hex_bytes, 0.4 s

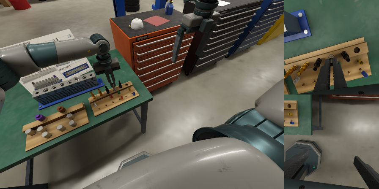R 210 296 446, 0 100 0, 92 0 39, 128. L -185 502 452, 0 100 0, 92 0 39, 9. Base. Camera 583, 0 80 59, 100 0 0

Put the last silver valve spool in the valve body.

8008008008008008000008017FE762800800800FF0800800800
